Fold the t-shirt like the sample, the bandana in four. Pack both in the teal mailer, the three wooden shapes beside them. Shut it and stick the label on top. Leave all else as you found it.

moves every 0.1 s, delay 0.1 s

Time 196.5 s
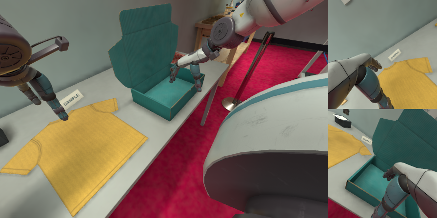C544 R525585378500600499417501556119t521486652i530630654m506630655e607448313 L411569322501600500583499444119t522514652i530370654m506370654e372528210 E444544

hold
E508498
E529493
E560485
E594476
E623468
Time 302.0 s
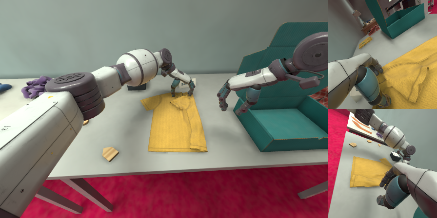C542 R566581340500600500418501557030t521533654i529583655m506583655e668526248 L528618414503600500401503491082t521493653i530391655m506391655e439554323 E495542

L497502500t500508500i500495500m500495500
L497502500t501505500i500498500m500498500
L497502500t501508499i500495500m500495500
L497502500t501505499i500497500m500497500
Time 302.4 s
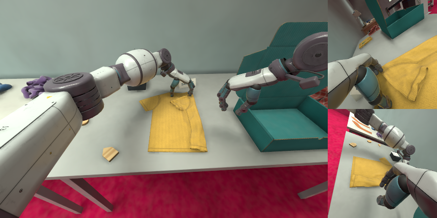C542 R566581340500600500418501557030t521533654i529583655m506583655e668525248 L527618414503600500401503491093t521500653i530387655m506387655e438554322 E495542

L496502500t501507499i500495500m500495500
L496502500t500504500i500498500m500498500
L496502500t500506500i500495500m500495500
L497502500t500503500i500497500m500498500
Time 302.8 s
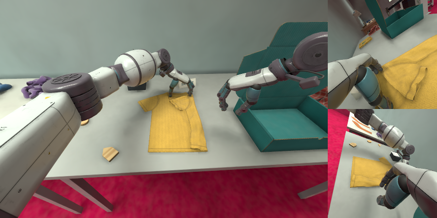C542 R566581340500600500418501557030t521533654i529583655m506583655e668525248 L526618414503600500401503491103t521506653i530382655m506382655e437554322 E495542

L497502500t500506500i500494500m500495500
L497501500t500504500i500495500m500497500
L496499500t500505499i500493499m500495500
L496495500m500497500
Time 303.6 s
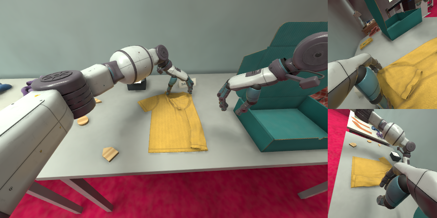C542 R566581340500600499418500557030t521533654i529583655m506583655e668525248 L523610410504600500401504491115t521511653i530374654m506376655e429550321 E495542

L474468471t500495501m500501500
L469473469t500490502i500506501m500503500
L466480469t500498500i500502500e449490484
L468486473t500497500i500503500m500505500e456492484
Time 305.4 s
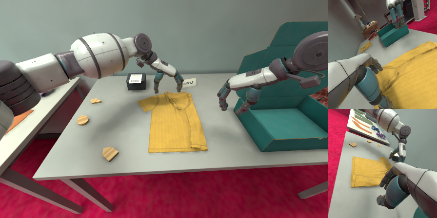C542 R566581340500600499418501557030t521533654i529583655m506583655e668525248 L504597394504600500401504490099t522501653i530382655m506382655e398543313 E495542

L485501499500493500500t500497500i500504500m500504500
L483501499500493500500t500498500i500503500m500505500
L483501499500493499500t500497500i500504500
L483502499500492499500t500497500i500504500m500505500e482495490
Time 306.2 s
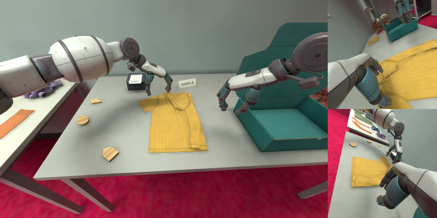C542 R566582340500600500418500557030t521533654i529583655m506583655e668526248 L491598393505600501405505469080t522492654i530392655m506392655e385541306 E495542

L484503499500492499500i500505500m500506500
L483504499500493500500t500494500i500504500m500505500
L483503498500493500500t500492500i500505500m500506500
L484505499500494500500t500490500i500507500m500505500e487496491
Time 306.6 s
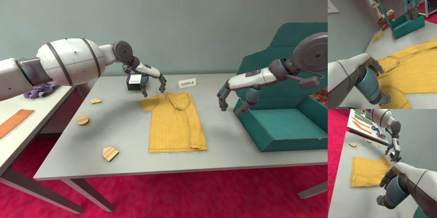C542 R566581340500600499418501557030t521533654i529583655m506583655e668526248 L484599393505600501409505459069t522487654i530397655m506398655e379541301 E495542

L486507499500495500500t500490500i500510500m500506500
L487510499500495500500t500491500i500511500m500505500
L489511499500496500500t500497500i500505500m500506500
L489513499500496500500t499497500i500505500m500505500
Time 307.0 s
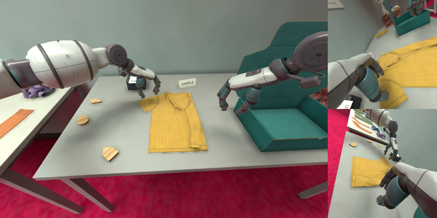C542 R566581340500600500418501557030t521533654i529583655m506583655e668525248 L479602392505600502413505452048t522475654i530408655m506405655e375541298 E495542

L489513500500496500500t499496500i500506500m500506500
L490514500500496500500m500505500
L491513499500497500500t500495500i500506500m500505500
L492511499500498500500t500494500i500504500m500505500
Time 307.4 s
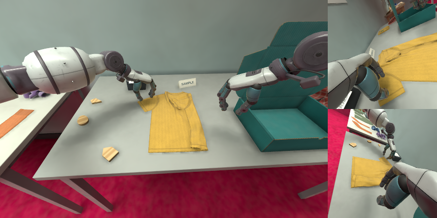C542 R566581340500600500418501557030t521533654i529583655m506583655e668525248 L474608392505600502415505447038t521472654i530415655m506412655e372543296 E495542

L494508500500498500500i500503500m500505500
Lt501493498i500505499m500502499e498497498
Lt501489497i500508498m500504499
Lt500500499i500499500m500502500
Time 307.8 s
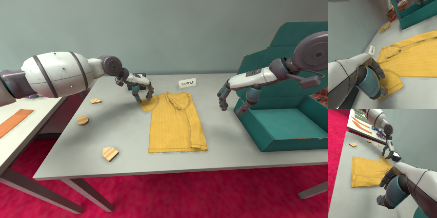C542 R566581340500600499418501557030t521533654i529583655m506583655e668525248 L472611392505600502416506445026t522464653i530420654m506417654e371543295 E495542

Lt499503501i500497501
hold
hold
hold
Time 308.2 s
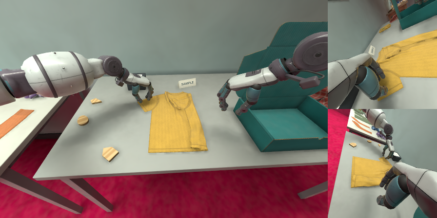C542 R566581340500600499418501557030t521533654i529583655m506583655e668525248 L472610392505600502416506445027t521466653i530418655m506419654e371543295 E495542

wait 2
L500501500
hold
R501500500
hold
R502500500
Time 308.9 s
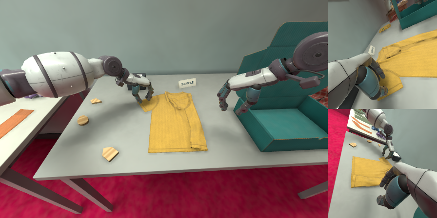C542 R566581340500600499418501557030t521533654i529583655m506583655e668526248 L472611392505600502416505445027t521466653i530418655m506419654e371543295 E495542

R503501500500501500500
R503501500
R504501499500501501500
R504500499500501501500
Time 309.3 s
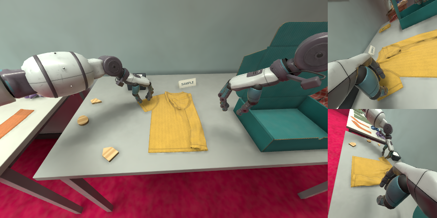C542 R567581340500600499418501558030t521533654i529583655m506583655e669526247 L472611392505600502416505445027t521466653i530418655m506419654e371543295 E495542

R505501499e501500495
R505501500500501500500e501499496
R505501500500502501500e502500493
R505501499e503501492
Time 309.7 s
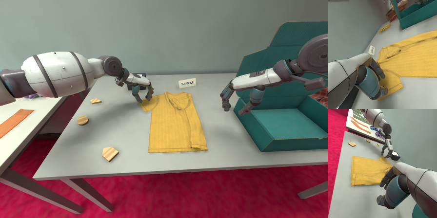C542 R569582340499600500419500559030t521533654i529583655m506583655e670527244 L472611392505600502416505445027t521466653i530418655m506419654e371543295 E495542

R506502499500501501500e502501493
R506502499500502501500
R506502499
R506502499500502501500
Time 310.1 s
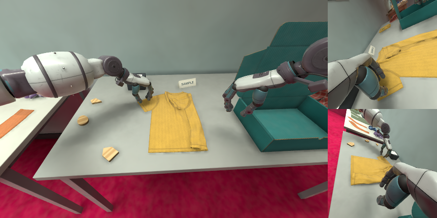C542 R571582339497600500421498561030t521533654i529583655m506583655e670528242 L472611392505600502416505445027t521466653i530418655m506419654e371543295 E495542

R507503499500502501500
R507503499500502502500e502505491
R506503499501502502500e502504491 Le500500500
R505503499501502502500e501505492
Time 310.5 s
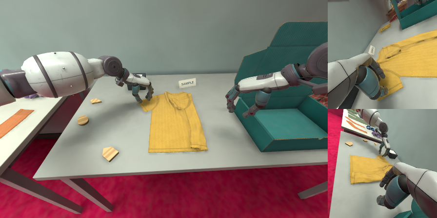C542 R574584339495600500423496563030t521533654i529583655m506583655e671531238 L472611392505600502416505445027t521466653i530418655m506419654e371543295 E495542

R505504498500501502500e501508491
R505504498500501502500e501509492
R504504499500502503500e502510494
R503505499500502503500e502510494
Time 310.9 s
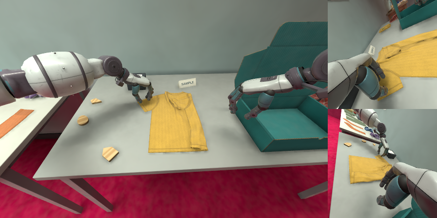C542 R575585338492600501424493565030t521533654i529583655m506583655e672534235 L472611392505600502416505445027t521466653i530418655m506419654e371543295 E495542

R502506498500502503500
R501505498500501503500
R500505499500501503500
R499505499500501504500e501513495 Le501500500
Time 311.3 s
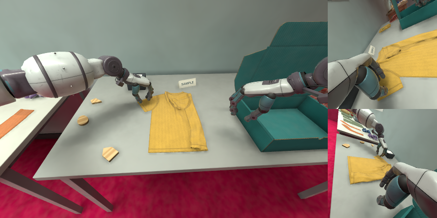C542 R576587338488599501426491566030t521533654i529583655m506583655e673537233 L472611392505600502416505445027t521466653i530418655m506419654e371543295 E495542

R498506499500501504500e500517495 Le500499500
R496506499500500504500e500518496
R494506499500500504500e499517499
R493508500500500505500e499518499
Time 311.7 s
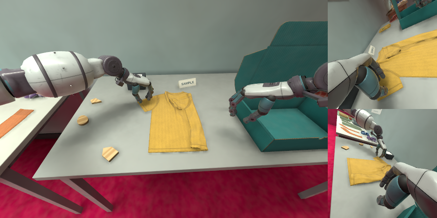C542 R574589337482598501427486567030t521533654i529583655m506583655e673544231 L472610392505600502416505445027t521466653i530418655m506419654e371542295 E495542

R492507500500500505500e499518499
R490507500500499505500e499518500
R488505500501499505500e497518503
R487505501501499505500e497517504
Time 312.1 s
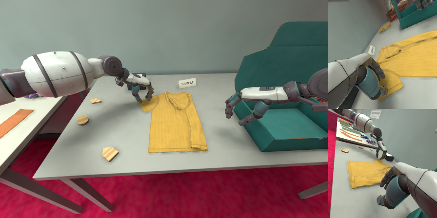C542 R570592337476597501428481566030t521533654i529583655m506583655e672551231 L472610392505600502416505445027t521466653i530418655m506419654e371542295 E495542

R485506500500499504500e497518505
R483505501500498505500e495518509
R481504501500497505500e495518510
R480504501500497505500e495516511
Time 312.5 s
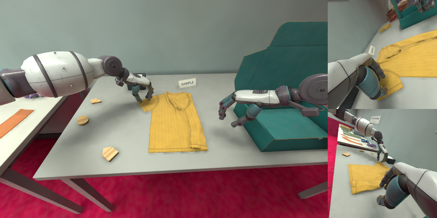C542 R563594337469595501428476565030t521533654i529583655m506583655e670559234 L472611392505600502416505445027t521466653i530418655m506419654e371543296 E495542

R479504501501497504500e495515511
R477503501501497504500e494515513
R476502500501497505500e494514512
R475502500500496505500e493513515
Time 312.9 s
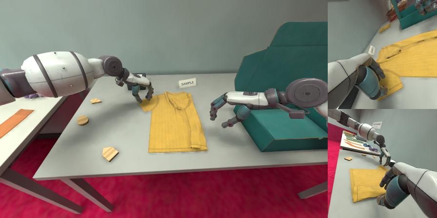C542 R554595338464593500426471561030t521533654i529583655m506583655e668565240 L472611392505600502416505445027t521466653i530418655m506419654e371542296 E495542

R474502500501495504500e493511517
R472501500501495503500e492510520
R472500499501495503500e492509519 L500500500
R471499498501495504500e491508519
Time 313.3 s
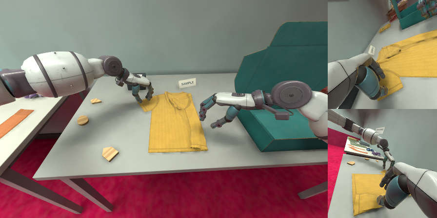C542 R544596338460591498424468556030t521533654i529583655m506583655e666568245 L472611392505600502416505445027t521466653i530418655m506419654e371542295 E495542

R471499498501495503500e491507520
R471498497501494503500e491506521
R471498497501494502500e491504522
R470498496501494502500e490501523
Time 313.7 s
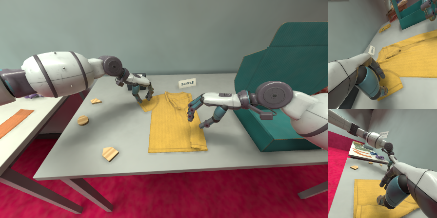C542 R532595337456590496421464550030t521533654i529583655m506583655e662572254 L473611392505600502416505445027t521466653i530418655m506419654e371543296 E495542

R470498495501494501500e490499524
R471498495501494501500e490498524
R472498494501494501500e490497523
R473497494502493500500e490495523
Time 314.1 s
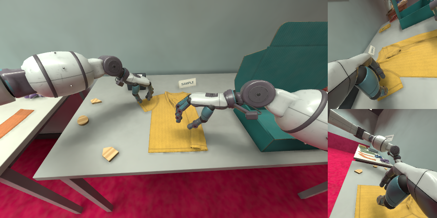C542 R518594334455589493417462541030t521533654i529583655m506583655e656571267 L473610392505600502416505445027t521466653i530418655m506419654e371542295 E495542

R474498493502493500500e489494523
R475498493502494500500e488492523
R476499493501494499500e489490523
R478499492502494498500e489489522
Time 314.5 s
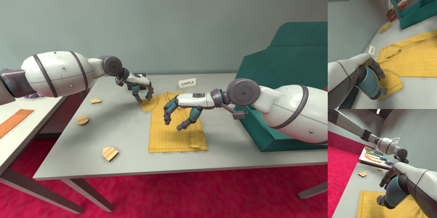C542 R507594331457590491414461532030t521533654i529583655m506583655e652568276 L473610392505600502416505445027t521466653i530418655m506419654e371542295 E495542

R479500492502494498500e489489521
R480500492502494498500e489486521
R481500492502494498500e489486520
R483500492502494497500e490484519
